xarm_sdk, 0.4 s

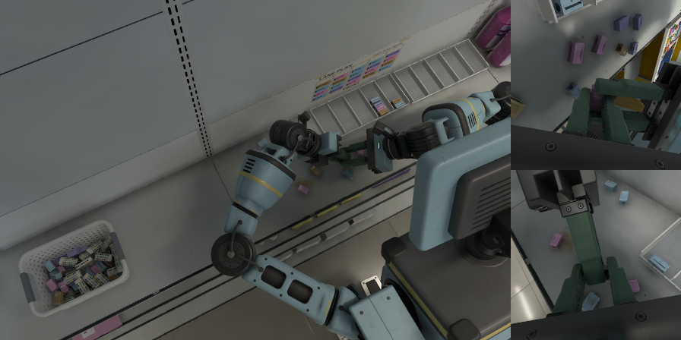R 438 74 1075, 37 67 -65, 87 -49 -1, 28. L 440 80 1070, -36 -67 -65, -32 -56 76, 16. Base. Camera 177 485 2136, 30 -16 -94, -44 -90 1
right.set_servo_cartesian([437.6, 73.7, 1075.1, -179.5, -49.7, 60.3])
right.set_gripper_position(216)
left.set_servo_cartesian([439.8, 79.8, 1070.5, 130.4, -0.6, -28.9])
left.set_gripper_position(122)
base.move(0.0, 0.0, 0.0)

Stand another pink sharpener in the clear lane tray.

right.set_gripper_position(177)
left.set_servo_cartesian([439.6, 79.9, 1070.4, 130.3, -0.6, -29.0])
left.set_gripper_position(237)
base.move(0.0, 0.2, 0.0)
